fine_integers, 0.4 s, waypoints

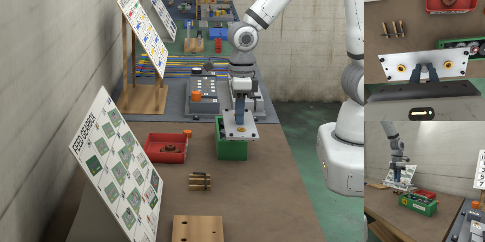R 406 98 147, 0 1 -100, 9 -100 -1, 19. Base. Camera 408 1660 672, 9 -94 -33, -99 -10 1
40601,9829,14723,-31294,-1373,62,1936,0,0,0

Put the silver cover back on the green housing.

42959,-6448,12937,-31363,-1360,49,0,-19,-1,1
